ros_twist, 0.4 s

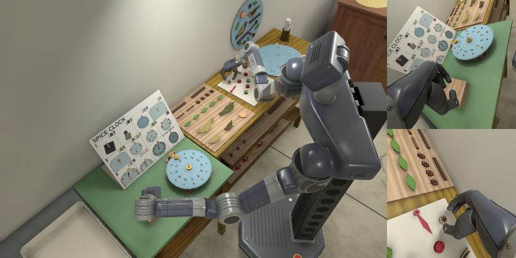R 340 -671 53, 0 0 -100, 100 -6 0, 33, tips 15 23 124, 24 71 125, 6 71 125, -10 40 66, -21 39 60. L 616 218 157, 0 0 -100, -14 99 0, 9, tips 17 -30 106, 18 -64 108, 7 -44 74, -10 -40 66, -21 -39 60. Base. Camera 353 739 1296, 11 -62 -77, -99 -9 -7

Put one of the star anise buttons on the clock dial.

right_twist: {linear: {x: -0.002, y: 0.001, z: -0.037}, angular: {x: -0.01, y: 0.02, z: 0.00}}
right_gripper: {position: 0.033}
right_thumb: {thumb_x: 0.000, thumb_y: 0.000, thumb_z: 0.000}
right_index: {index_x: 0.000, index_y: 0.000, index_z: 0.000}
right_middle: {middle_x: 0.000, middle_y: 0.000, middle_z: 0.000}
right_ring: {ring_x: 0.000, ring_y: 0.000, ring_z: 0.000}
right_little: {little_x: 0.000, little_y: 0.000, little_z: 0.000}
left_twist: {linear: {x: 0.000, y: 0.000, z: 0.000}, angular: {x: 0.00, y: 0.00, z: 0.00}}
left_gripper: {position: 0.009}
left_thumb: {thumb_x: 0.000, thumb_y: 0.000, thumb_z: 0.000}
left_index: {index_x: 0.000, index_y: 0.000, index_z: 0.000}
left_middle: {middle_x: 0.000, middle_y: 0.000, middle_z: 0.000}
left_ring: {ring_x: 0.000, ring_y: 0.000, ring_z: 0.000}
left_little: {little_x: 0.000, little_y: 0.000, little_z: 0.000}
cmd_vel: {linear: {x: 0.000, y: 0.000}, angular: {z: 0.000}}
